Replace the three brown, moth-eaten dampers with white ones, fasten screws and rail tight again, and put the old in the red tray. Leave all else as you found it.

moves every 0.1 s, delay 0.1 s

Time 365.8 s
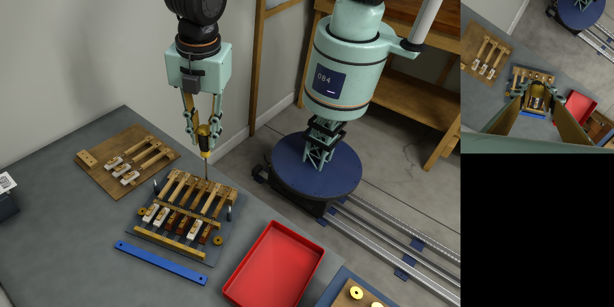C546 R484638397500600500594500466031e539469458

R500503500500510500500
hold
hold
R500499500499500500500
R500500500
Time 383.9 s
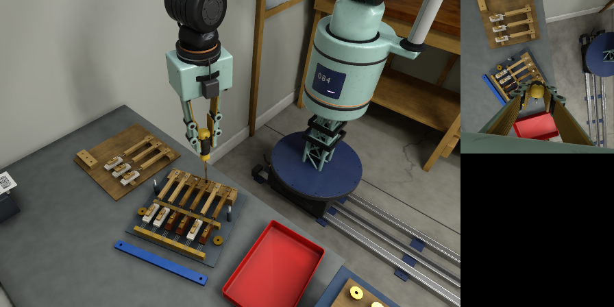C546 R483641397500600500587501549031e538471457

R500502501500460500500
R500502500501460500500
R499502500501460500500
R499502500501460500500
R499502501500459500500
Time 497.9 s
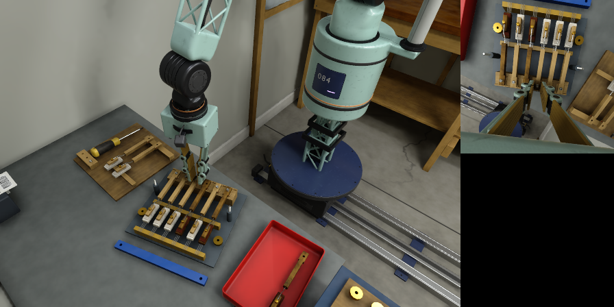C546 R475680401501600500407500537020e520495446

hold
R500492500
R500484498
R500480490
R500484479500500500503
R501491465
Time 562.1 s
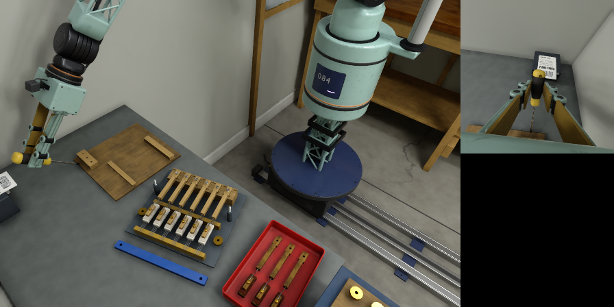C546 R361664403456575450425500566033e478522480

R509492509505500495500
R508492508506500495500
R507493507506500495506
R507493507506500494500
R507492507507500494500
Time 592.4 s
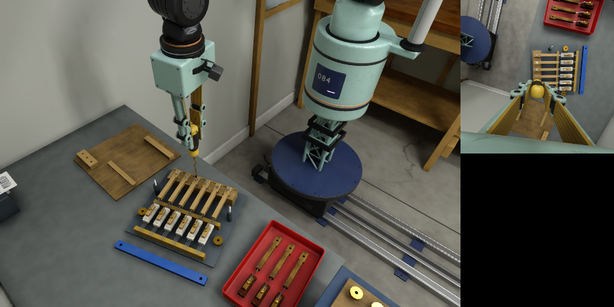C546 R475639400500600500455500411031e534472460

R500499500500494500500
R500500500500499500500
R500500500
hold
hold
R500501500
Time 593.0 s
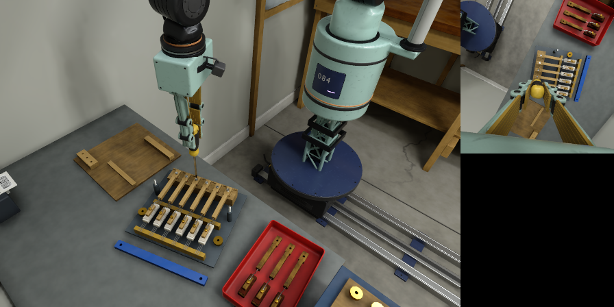C546 R476639400500600500466500406031e535471460

R500503500
R499506499
R500506500500503500500
R500504500500518500500
R500502500500534500500
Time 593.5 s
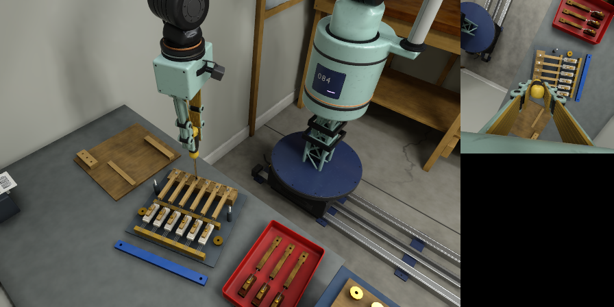C546 R475641400500600500460500408031e534472459

R500501499500540500500
R500501500500540500500
R500501500499540500500
R500501500499540499500
R500501499500540499500
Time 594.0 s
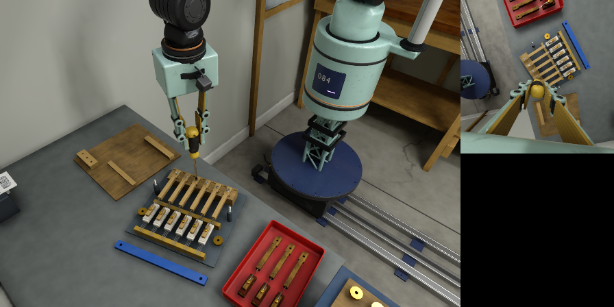C546 R475641400499600500408499461031e534472459

R500501499500539500500
R500501500500539500500
R499501501499540499500
R499501500499540499500
R500501500499540500500
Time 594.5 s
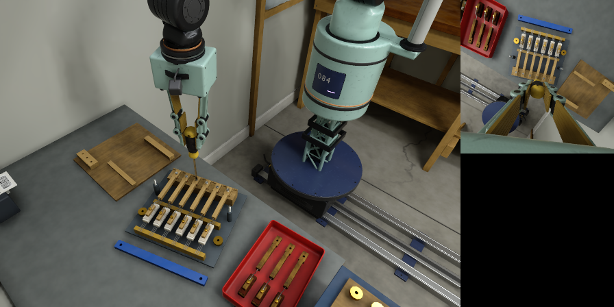C546 R475641400500600500407500536031e534473459

R501501499500539500500
R500501500499540500500
R499501500499540499500
R500501500499539500500
R500501499499540500500
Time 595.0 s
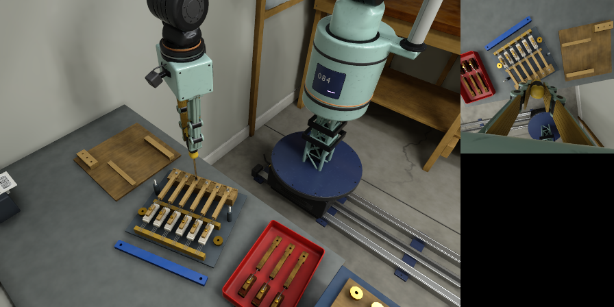C546 R475641400500600501458499591031e533473459

R500501500499540500500
R499501500499540500500
R499501500499540500500
R500501500499540500500
R500501500499540501500
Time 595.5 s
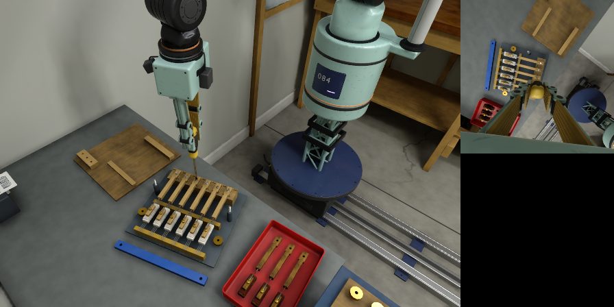C546 R475641400501600501534499594031e533473459

R500501499499540501500
R500501499500539501500
R500501500499539501500
R500501500499540501500
R500501500499540500500
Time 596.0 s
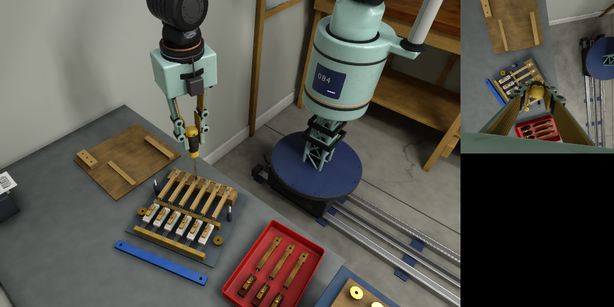C546 R475641400500600501590500543031e533473459

R500501499500540500500
R500501500499540501500
R500501500499539501500
R500501500500540501500
R500501499500535500500
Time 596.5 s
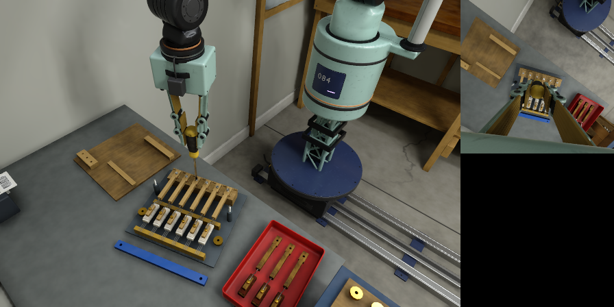C546 R475641400501600500595499468031e533473459

R500501500500519501500
hold
hold
R499497500
R500493500500497500500
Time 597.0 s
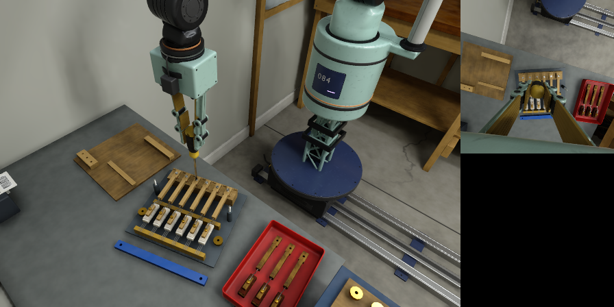C546 R475641400501600500584500445031e533473459

R500493500500482501500
R500497499500467501500
R499500499500461500500
R499499500500460499500
R500499500500461500500
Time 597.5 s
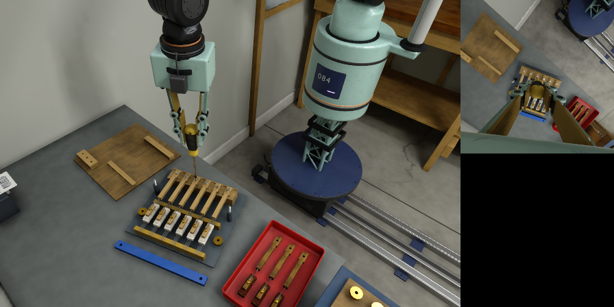C546 R475639400500600500600500492031e534472460

R500500500500461500500
R500500500500461500500
R499500500500461500500
R500499500500460500500
R500500499500460500500
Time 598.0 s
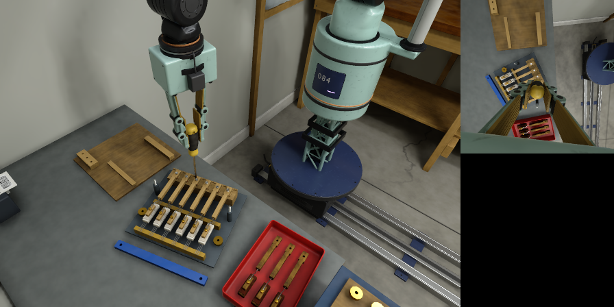C546 R475639400500600500577500563031e534472460

R500500499500460500500
R500500500500460500500
R500500500500460500500
R500500500500460500500
R500500500500461500500
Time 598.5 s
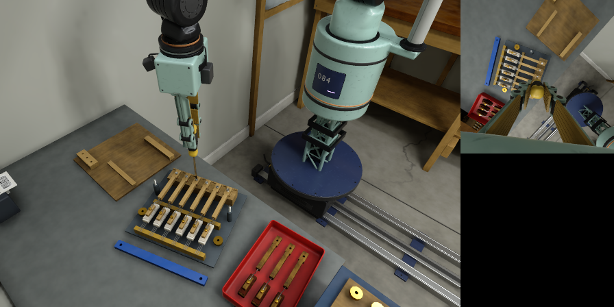C546 R475639400500600500510500599031e534472460

R500500499500461500500
R500500499500460501500
R500500500500460501500
R501499500500460500500
R500499500500460500500
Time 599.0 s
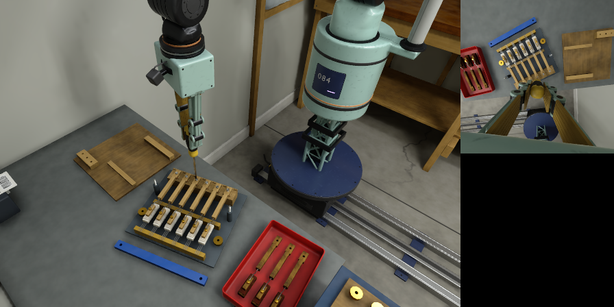C546 R475639400500600500438500579031e534472460

R500500500500461500500
R500500500500461500500
R501500500500460500500
R501499500500460500500
R500499500500460500500
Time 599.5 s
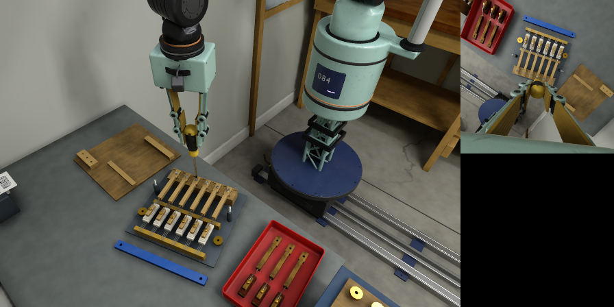C546 R475639400500600500401500513031e534472460

R500500500500460500500
R500500500500461500500
R500500501500461500500
R500500501500460500500
R501500500500460500500
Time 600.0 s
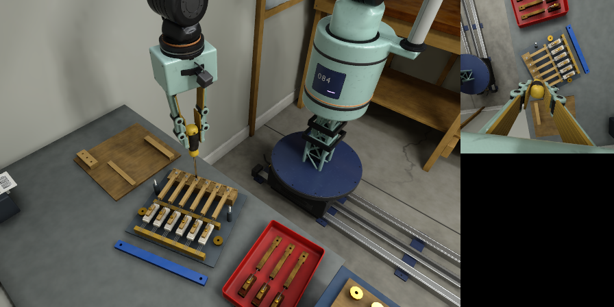C546 R475639400500600500415500447031e534472460

R501499500500460501500
R500499500500464501500
R500500500500479500500
R500500500
hold
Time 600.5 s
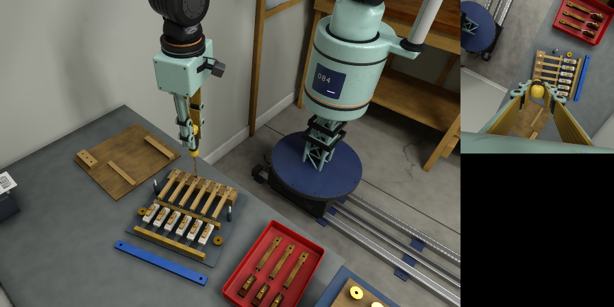C546 R476639400500600500466500406031e534471460

R500499500500500500500
hold
R500502501
R500504501
R500506500
R500506500500504500500
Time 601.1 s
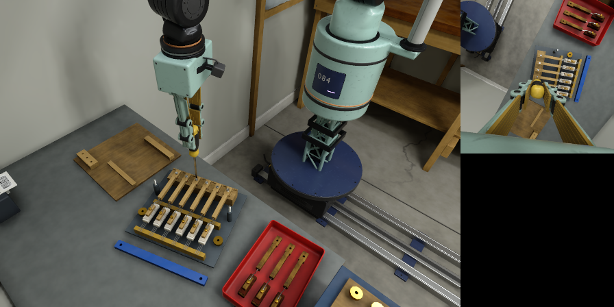C546 R475640400500600500466500406031e534472460

R500504500500518500500
R500502500500533500500
R500502500500540500500
R500502499500540500500
R500502500500540500500
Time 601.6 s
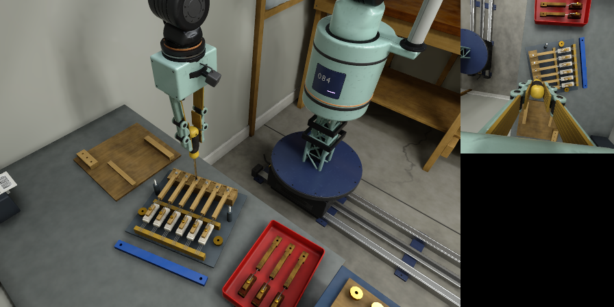C546 R475641400500600500430500429031e534473459

R500502500500540500500
R499502500500540499500
R499502500500541499500
R500502500500541500500
R501502500499541500500
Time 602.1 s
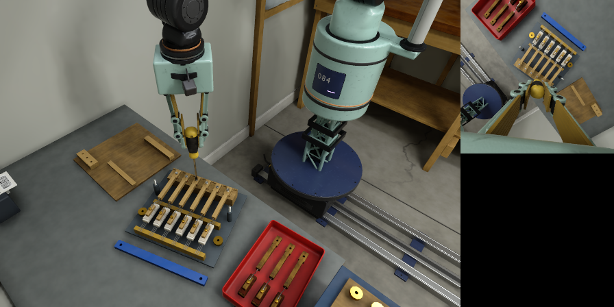C546 R475641400500600501400500497031e533473459

R500502500500540500500
R499502500500540499500
R500502500499540500500
R500502501499541500500
R499502500499541500500
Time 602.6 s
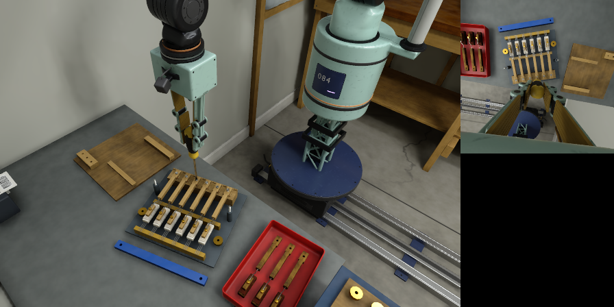C546 R475641400500600500427499568031e533473459

R499502500500540499500
R500502500499540500500
R500502500499541500500
R500502500499540500500
R500502500500540500500
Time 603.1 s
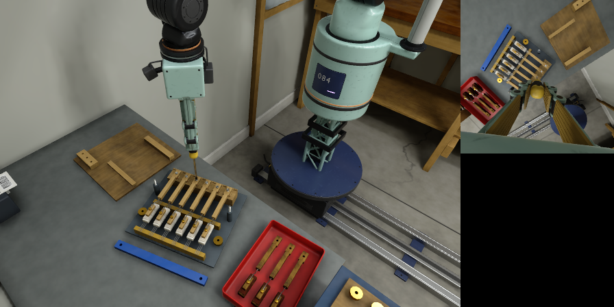C546 R475641400500600500496500600031e533473459

R500502500499540500500
R500502500499540500500
R500502500499540500500
R500502500499540500500
R500502500499541501500
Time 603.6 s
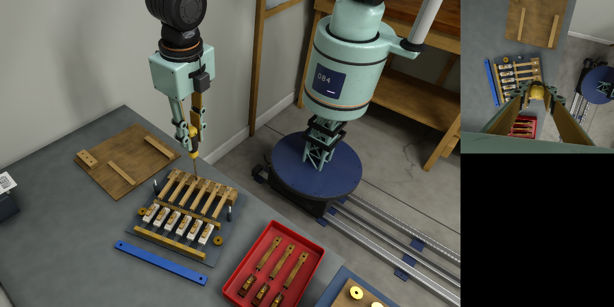C546 R475641400501600500566499575031e533473459

R500501500500540500500
R500501499500540501500
R500502500499540501500
R500502500499540501500
R500502500499541500500
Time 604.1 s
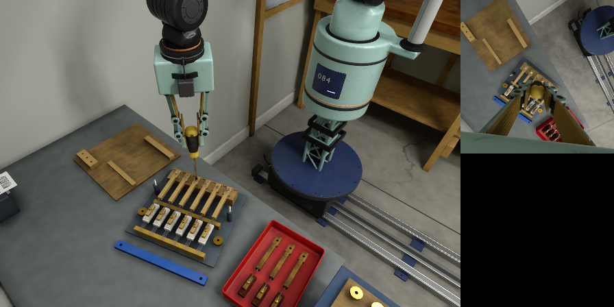C546 R475641400500600500600500507031e533473459

R500502499500540501500
R500502500500535501500
R500502500500520501500
hold
hold
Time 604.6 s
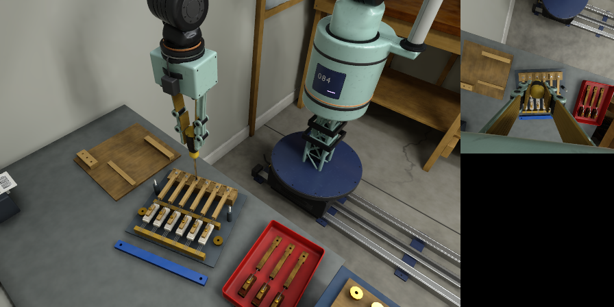C546 R475641400500600500584500446031e533473459

R499497500
R499493500500497501500
R500493500500483501500
R500497500500467500500
R500500500500461500500
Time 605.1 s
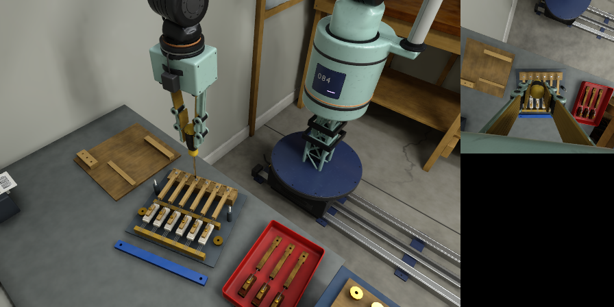C546 R475639400500600500589500455031e534472460

R499500500500461500500
R500499500500461500500
R500500500500460500500
R500500500500460500500
R499500499500461500500
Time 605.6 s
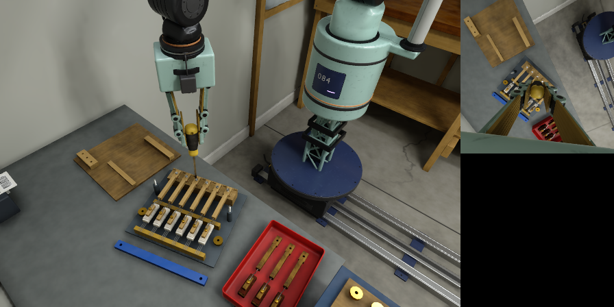C546 R475639400500600500595500530031e534472460

R500500499501461500500
R500500500501460500500
R500500500500460500500
R500499500500460500500
R500499499500460500500
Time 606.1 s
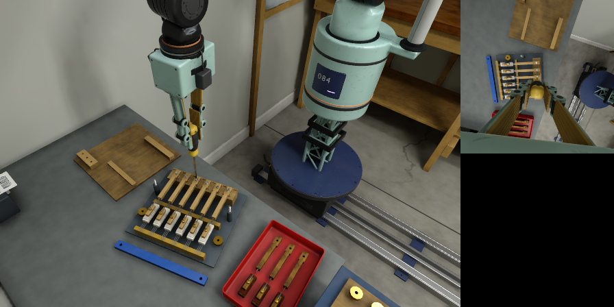C546 R475640400500600500548500588031e534472460

R500500499500461500500
R500500500500461500500
R500500500500460500500
R500500500500460500500
R500500500500460500500
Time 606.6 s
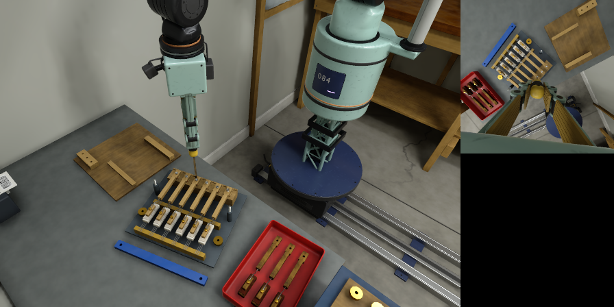C546 R475639400500600500473500596031e534472460

R500499500500460500500
R500499500500460500500
R501500499500460500500
R501500500500461500500
R500500500500460500500
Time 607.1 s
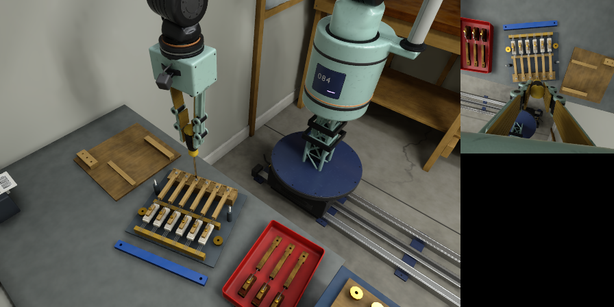C546 R475639400500600500413500550031e534472460

R500500500500460500500
R500500500500460500500
R500500500500460500500
R500500500500461500500
R501500500500461500500
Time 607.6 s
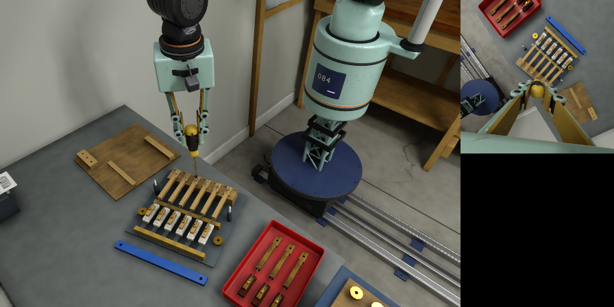C546 R475640400500600500403500474031e534472460

R501499501500460501500
R500499501500460501500
R500500500500461500500
R500500500500464500500
R500500500500479500500
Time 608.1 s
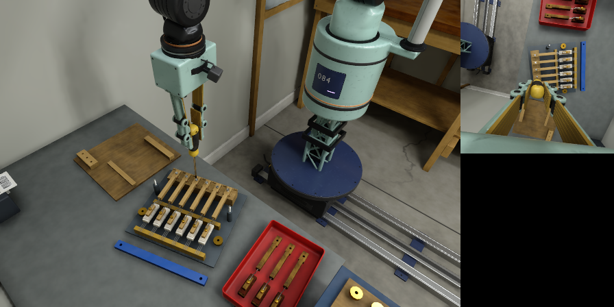C546 R475640400500600500448500414031e534472460

R500499500500494500500
hold
hold
R500501500500500500500
R500503501
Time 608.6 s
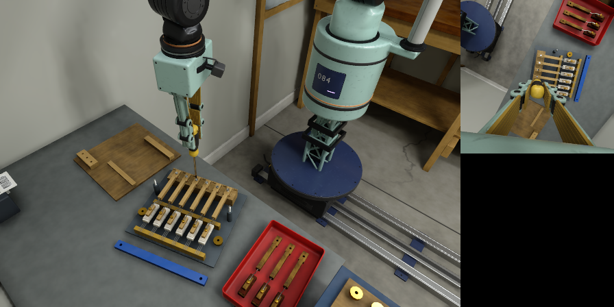C546 R475639400500600500465500406031e534472460

R500505501
R501506500500502500500
R501504499500516500500
R500502500500532500500
R499502500500539499500
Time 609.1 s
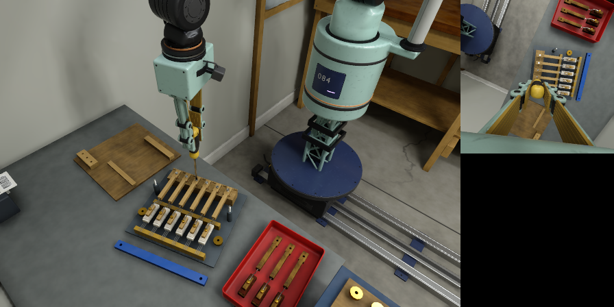C546 R476641400500600500456500410031e534472459

R499502500500540499500
R500502500500539500500
R501502500500539500500
R500502500500540500500
R500502499500540499500
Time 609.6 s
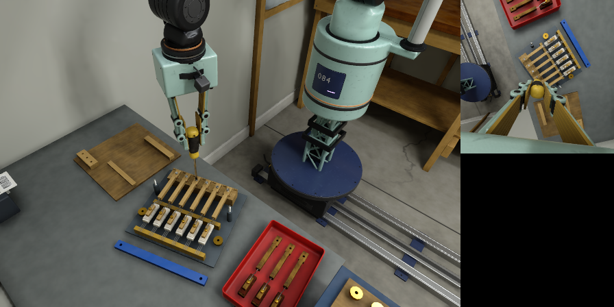C546 R475641400500600500410500457031e534473459

R500502500500540499500
R500502500500540500500
R500502500500541499500
R500502500500534499500
R500502500499518499500
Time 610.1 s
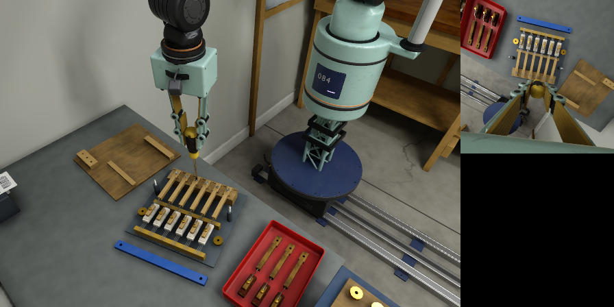C546 R475641400500600500407499538031e534473459

hold
hold
R500501500500498500500
R500500500500495500500
R500497500500495499500
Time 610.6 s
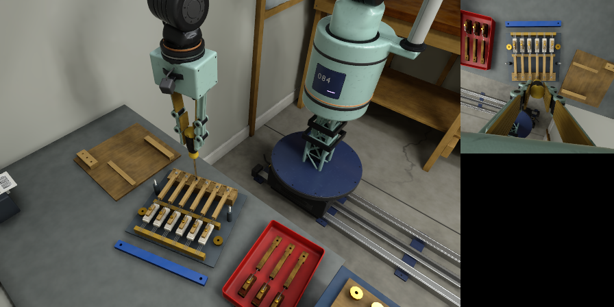C546 R475641400500600500413500550031e534473459

R500494500
hold
hold
hold
R500499500
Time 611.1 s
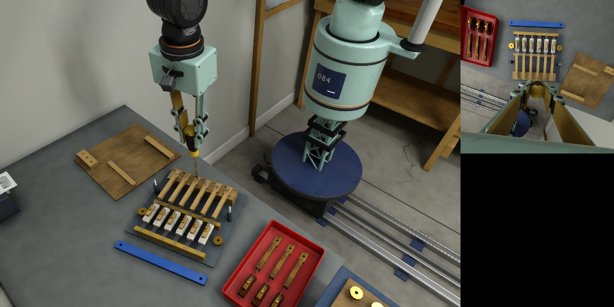C546 R475640400500600500411500546031e534472459

hold
hold
R500496500500490500500
R500492500500480500500
R501491499500472500500
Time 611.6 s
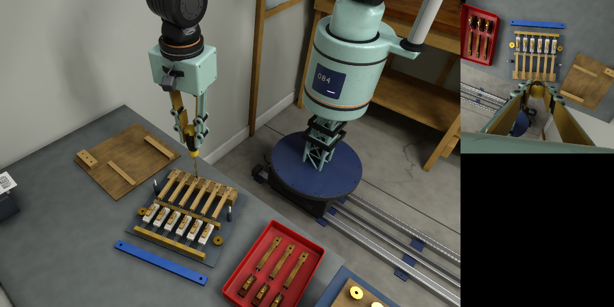C546 R475639400500600500408500540031e534472460

R502494499500465500500
R503495499500462500500
R504495499500462500500
R505496499500463500500
R505498498500463500500
